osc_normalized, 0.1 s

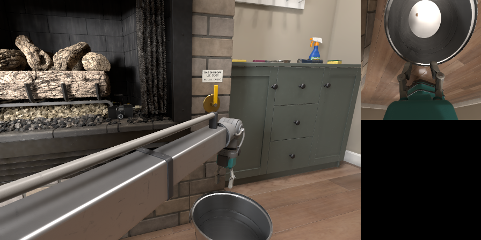R 785 569 376, -11 -9 -99, 61 -79 0, 38. Camera 476 50 742, 27 93 -23, 96 -28 0

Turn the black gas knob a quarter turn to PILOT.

[-0.002, 0.000, 0.063, 0.000, 0.000, 0.000, -0.07]
